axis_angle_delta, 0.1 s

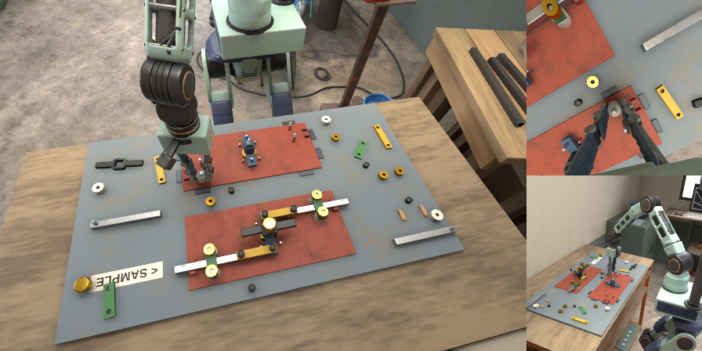R 486 -221 53, 0 0 -100, -26 -97 0, 26. Base. Camera 856 -158 615, -50 14 -85, 22 97 2

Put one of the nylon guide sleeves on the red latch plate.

position: 0.1 0.0 -0.8; rotation: -0.47 -0.88 0.10 0.1; gripper: 1.5
base: 0.0 0.0 0.0
